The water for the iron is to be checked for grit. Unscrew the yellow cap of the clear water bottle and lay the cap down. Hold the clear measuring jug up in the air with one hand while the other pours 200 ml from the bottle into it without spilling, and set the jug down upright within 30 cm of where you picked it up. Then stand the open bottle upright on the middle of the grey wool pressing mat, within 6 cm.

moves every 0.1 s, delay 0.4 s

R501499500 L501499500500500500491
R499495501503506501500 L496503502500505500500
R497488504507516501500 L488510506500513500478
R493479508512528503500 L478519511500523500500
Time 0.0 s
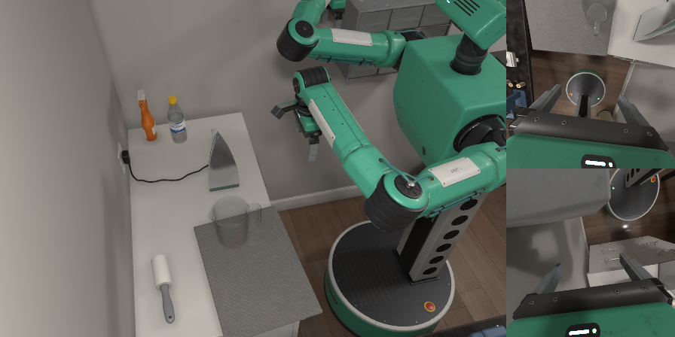C548 R571706612500600501521501402110e533667529 L535714465500600500477500597110e572669381

R489472512517539506500 L469526515500532500484
R487467514519545510500 L464529518500537500500
R487465514520547513500e496533496 L463530518500538500492
R487464514520547517500e497530497 L469525516500533501500
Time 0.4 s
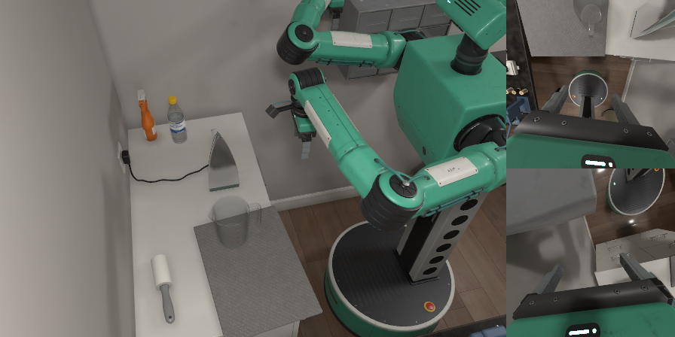C548 R569699614498599514491514401110e532672527 L528719469500600500502500600074e568672384

R488464514521545521500e497531502 L478518512500524501500
R488463514521542525500 L488510507500515501500
R487464513520539527500 L495504502
R483472510520528524500
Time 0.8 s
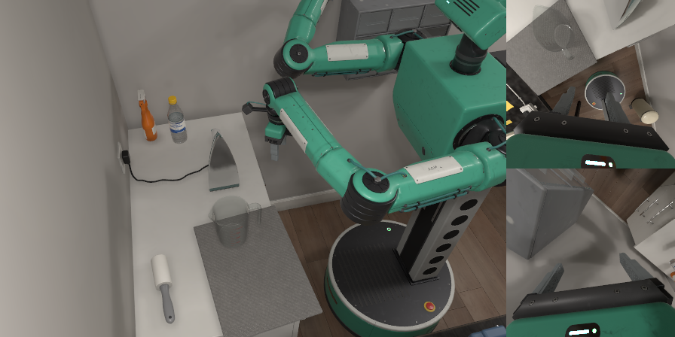C548 R563687619498592540434529431110e531684526 L514730475501600500546499589060e561681395

R477485507519512517500
R468502502519494505500
R461517498519480493500
R458527496520473484500
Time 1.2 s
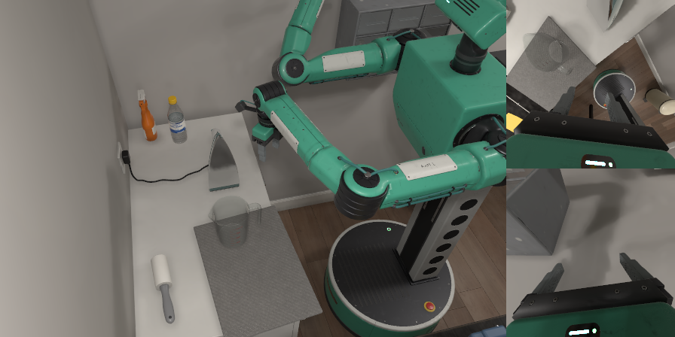C548 R555672625496572570401508486110e529696529 L511733477501600500558500582060e560683399

R457529495522471480500
R457529495524473478500e532575490
R458530495527476477500
R457530495528479476500 L502499500500501500500
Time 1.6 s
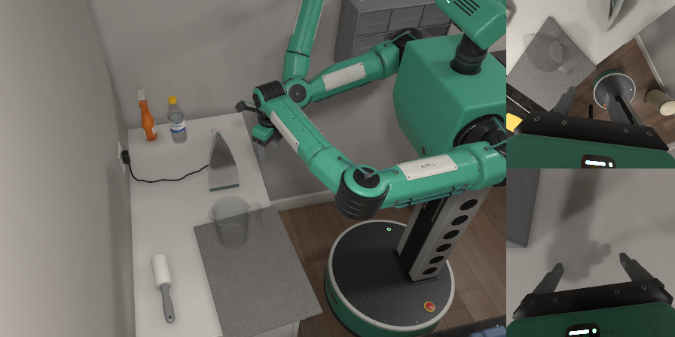C548 R537679624480551584411527463110e535719521 L511733477501600500558500582060e560683399

R457529495530481475500
R458529495531485475500e552567525 L501499500
R458528494532488476500 L501499500
R459530493531490475500
